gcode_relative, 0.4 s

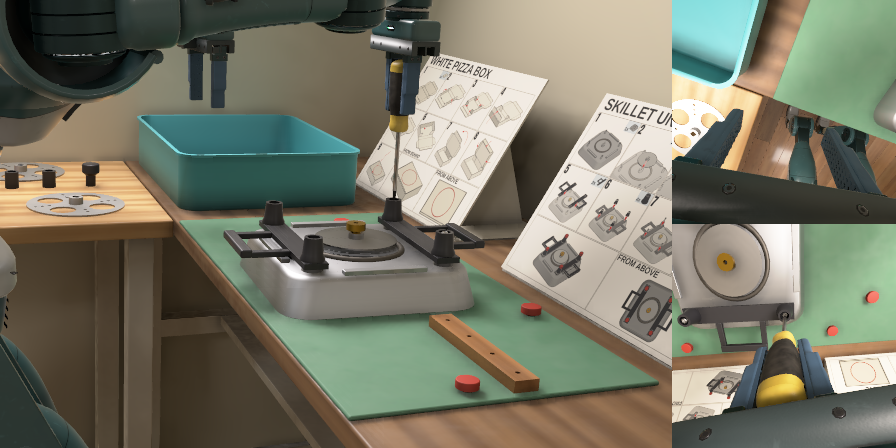R 574 -2 1040, 0 -1 -100, 1 100 -1, 29. L 401 296 1011, 1 -1 -100, 0 -100 1, 80. Base. Camera -233 -1226 1241, 49 84 -25, 87 -49 6

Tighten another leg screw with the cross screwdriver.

T1 G91 G1 X0.9 Y-0.3 Z0.0 A0.0 B0.0 C51.2 S0.1
